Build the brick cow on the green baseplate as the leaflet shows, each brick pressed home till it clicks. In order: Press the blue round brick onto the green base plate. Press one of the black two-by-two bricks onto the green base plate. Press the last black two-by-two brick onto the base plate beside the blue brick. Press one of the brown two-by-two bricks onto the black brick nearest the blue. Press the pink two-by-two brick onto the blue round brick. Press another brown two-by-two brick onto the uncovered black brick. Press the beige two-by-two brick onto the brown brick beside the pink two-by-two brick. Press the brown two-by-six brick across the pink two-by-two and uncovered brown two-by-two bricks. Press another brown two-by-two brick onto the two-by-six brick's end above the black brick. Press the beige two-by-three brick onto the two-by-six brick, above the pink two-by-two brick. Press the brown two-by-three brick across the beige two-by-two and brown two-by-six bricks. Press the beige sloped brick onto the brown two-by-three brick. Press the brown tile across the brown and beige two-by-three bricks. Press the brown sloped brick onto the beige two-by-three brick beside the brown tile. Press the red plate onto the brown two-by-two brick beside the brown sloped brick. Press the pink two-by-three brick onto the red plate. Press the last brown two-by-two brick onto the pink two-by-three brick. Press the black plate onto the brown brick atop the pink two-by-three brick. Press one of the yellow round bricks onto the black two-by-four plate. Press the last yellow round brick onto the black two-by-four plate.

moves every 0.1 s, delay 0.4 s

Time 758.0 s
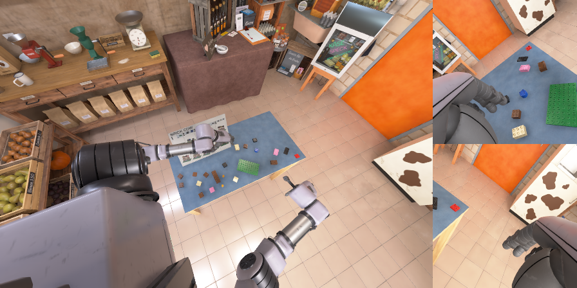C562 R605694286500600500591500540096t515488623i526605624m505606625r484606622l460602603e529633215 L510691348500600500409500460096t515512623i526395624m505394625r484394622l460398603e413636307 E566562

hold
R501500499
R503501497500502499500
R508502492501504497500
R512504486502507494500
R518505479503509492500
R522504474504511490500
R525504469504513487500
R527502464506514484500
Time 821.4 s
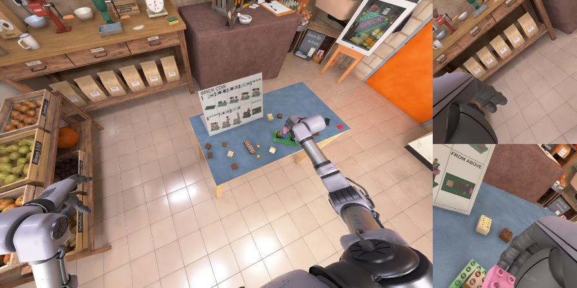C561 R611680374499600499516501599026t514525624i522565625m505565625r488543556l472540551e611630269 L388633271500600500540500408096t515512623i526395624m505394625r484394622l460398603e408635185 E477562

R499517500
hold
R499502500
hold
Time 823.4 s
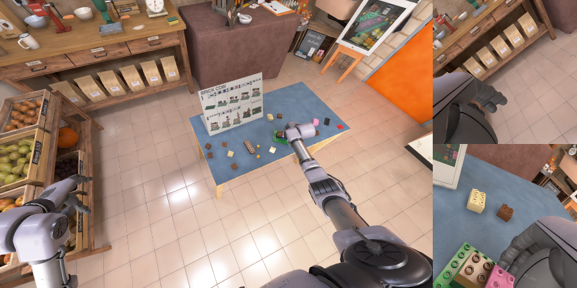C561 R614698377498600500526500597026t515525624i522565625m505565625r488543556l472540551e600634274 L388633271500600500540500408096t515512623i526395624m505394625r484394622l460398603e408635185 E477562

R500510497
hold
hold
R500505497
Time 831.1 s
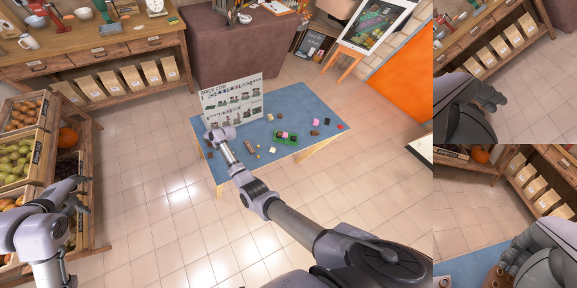C561 R495699359500600500417500556026t514525624i522565625m505565625r489540560l473538555e540639271 L387633271500600500540500408096t515512623i526395624m505394625r484394622l460398603e408635185 E477562

R554497505500514500500r500501498l500501498
R554496506500514500500
R554496505500515500500
R554496506500516500500
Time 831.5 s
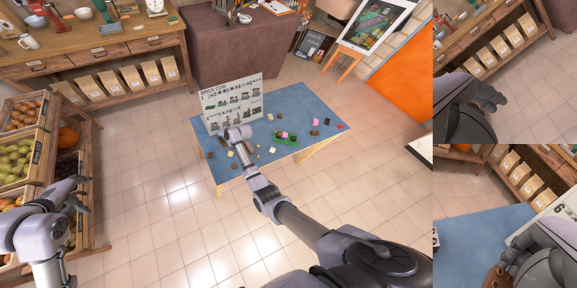C561 R517696361500600500427500569026t514525624i522565625m505565625r488541557l473539553e554644268 L388633271500600500540500408096t515512623i526395624m505394625r484394622l460398603e408635185 E477562

R554497505500517500500
R555497505500517500500
R555496505500518499500
R553496506500517499500
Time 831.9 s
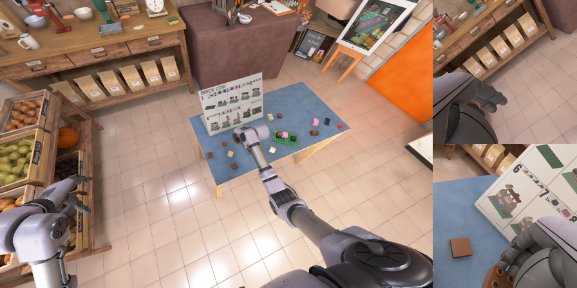C561 R540694364500600500444500583026t514525624i522565625m505565625r488542556l472540551e570646266 L388633271500600500539500408096t515512623i526395624m505394625r484394622l460398603e408635185 E477562

R554496506500517500500
R554497505500517500500
R553497505500517499500
R553496505500517499500
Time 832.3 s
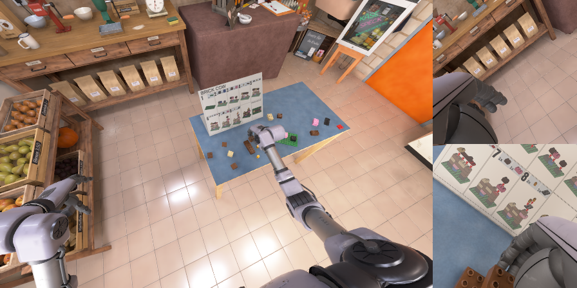C561 R563693366500600500467500594026t514525624i522565625m505565625r488542556l472540551e585644264 L387633271500600500540500408096t515512623i526395624m505394625r484394622l460398603e408635185 E477562

R553496505501516500500
R554496505500515500500
R555497505500514499500
R555496506500513499500
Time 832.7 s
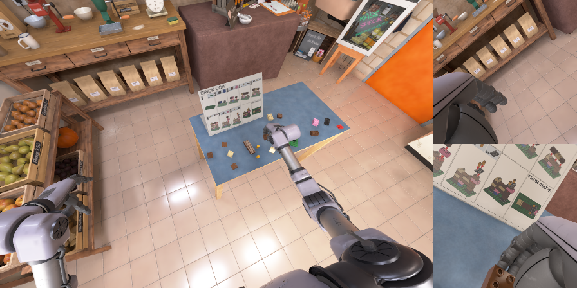C561 R585691368500600500491500600026t514525624i522565625m505565625r488542556l472540551e598640264 L387633271500600500540500408096t515512623i526395624m505394625r484394622l460398603e408635185 E477562

R554497505500512500500
R552500505500511500500
R545507505500509500500
R535515504500507499500
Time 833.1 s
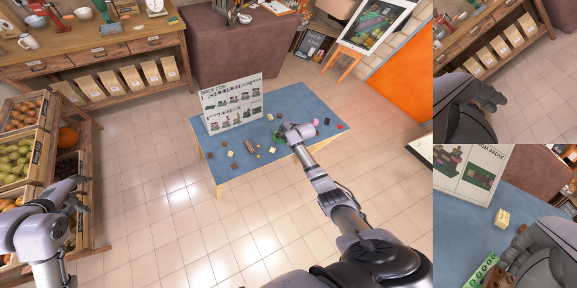C561 R608690371500600500511500599026t514525624i522565625m505565625r488542556l472540551e609633265 L387633271500600500540500408096t515512623i526395624m505394625r484394622l460398603e408635185 E477562

R521518502
R509517500
R501510500
hold
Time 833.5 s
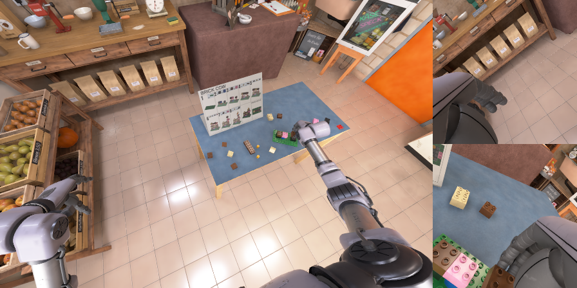C561 R626691373499600499523501597026t514525624i522565625m505565625r488542556l472540551e612629268 L388633271500600500540500408096t515512623i526395624m505394625r484394622l460398603e408635185 E477562

hold
R500500500t505534487m500485494r500501500l500501500
hold
R500503499501501501500
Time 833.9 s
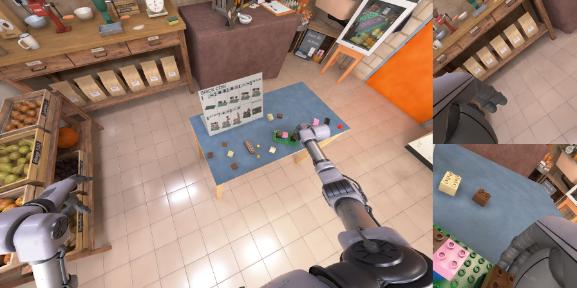C561 R629697373500600500525500597026t514525624i522565625m505565625r488542556l472540551e609629271 L388633271500600500540500408096t515512623i526395624m505394625r484394622l460398603e408635185 E477562

R499505498501502502500
R499505499
R500503500
R499501501
R499501499
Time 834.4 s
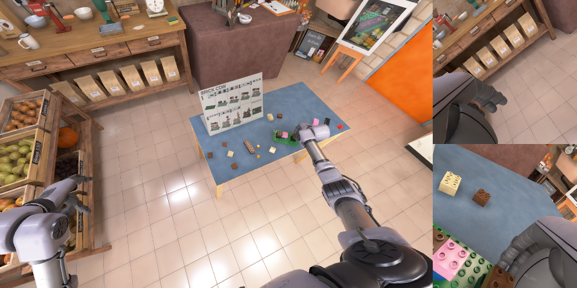C561 R629698373499600500526500596026t515525624i522565625m505566625r488543556l472541551e609630271 L388633271500600500540500408096t515512623i526395624m505394625r484394622l460398603e408635185 E477562

R500501498
R502501498
R502501500
R501501501
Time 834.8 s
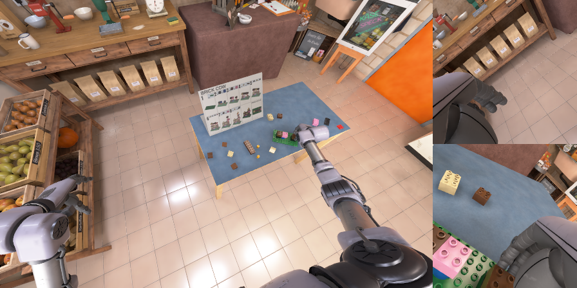C561 R629699373499600501527500596026t515525624i522565625m505566625r488543556l472541551e608630271 L388633271500600500540500408096t515512623i526395624m505394625r484394622l460398603e408635185 E477562

R499501501
R498502500
R498503499
R499505499
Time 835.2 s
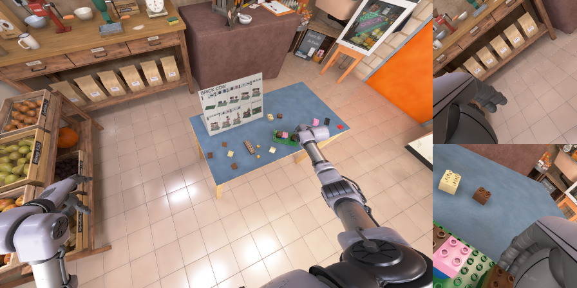C561 R630699372499600501527500596026t515525624i522565625m505566625r488543556l472541551e609630271 L388633271500600500540500408096t515512623i526395624m505394625r484394622l460398603e408635185 E477562

R499508498
R498510498
hold
hold
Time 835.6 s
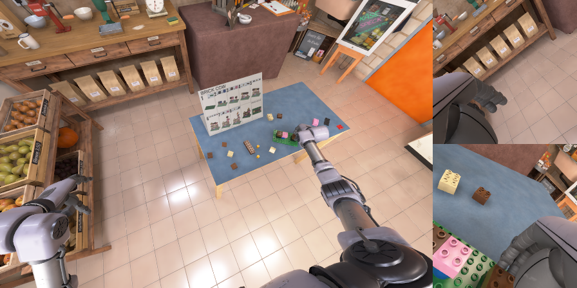C561 R629699373499600501527500596026t515525624i522565625m505566625r488543556l472541551e608630271 L388633271500600500540500408096t515512623i526395624m505394625r484394622l460398603e408635185 E477562

R498505498
R499503498
R499502498
hold
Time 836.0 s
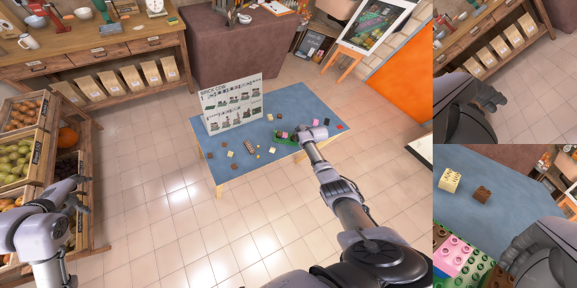C561 R629700373499600501527500596026t515525624i522565625m505565625r488543556l472541551e608630271 L388633271500600500540500408096t515512623i526395624m505394625r484394622l460398603e408635185 E477562

hold
R499502499t504527492i499486496m500489496
R499501499t501509498i500495499m500496499
R500500499t500499500i500501500m500501500
hold
R500499500t500499500
R499497500i500501500m500501500
R500492500t500498500i500503500m500503500
R500488500t500495500i501508500m500507500r500499503l500499502
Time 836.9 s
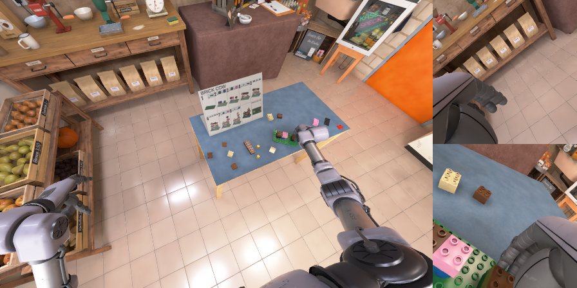C561 R629699372499600500527500596029t515523624i522566626m505567626r488543556l472541551e608630271 L387633271500600500540500408096t515512623i526395624m505394625r484394622l460398603e408635185 E477562

R497484500t500494500i501508500m500507500r500498506l501498505
R490482498500499500500t500497500r500497507l501497506
R477484494500495500500i500502500r500498506l500498506
R463489490500490500500t500501500r500499505
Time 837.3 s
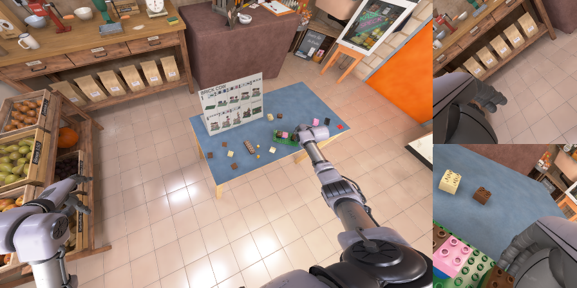C561 R629697372499600500527500596033t515521624i522569626m505569625r488543556l472541551e610629270 L387633271500600500540500408096t515512623i526395624m505394625r484394622l460398603e408635185 E477562

R452497487500485501500
R445502486500482501500t500501500l500500501
R443505486500478500500
R443505486500476500500
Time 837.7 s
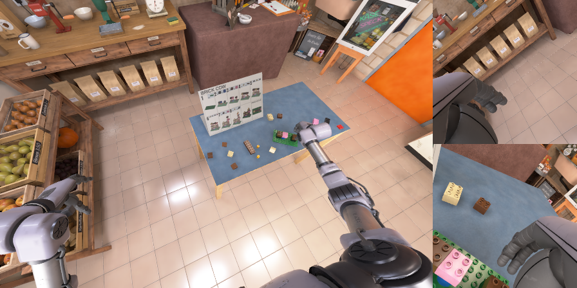C561 R623690371499600501523500597043t515517624i523576626m505575626r489540563l473537558e614630265 L388633271500600500540500408096t515512623i526395624m505394625r484394622l460398603e408635185 E477562

R444505486499473500500
R444505486499472500500
R443505486500471501500
R443506486500471501500
